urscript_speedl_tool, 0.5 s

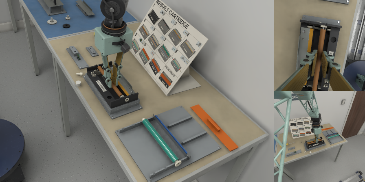R -41 739 891, 0 100 1, -86 0 -51, 15. Base. Camera 818, 6 66 75, 100 -8 0

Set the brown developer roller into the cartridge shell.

speedl(in_tool([0.001, 0.000, 0.046, 0.00, 0.00, 0.00]), a=5)
rq_move(240)
set_base([0.000, 0.000, 0.000])
